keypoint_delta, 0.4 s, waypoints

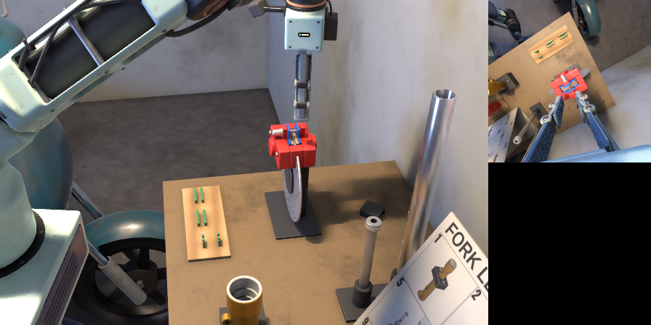R 96 548 904, 2 100 0, 13 0 99, 29. Base. Camera 810, -1 60 80, 100 1 0

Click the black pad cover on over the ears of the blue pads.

R595535506476499475542500508 B500500500
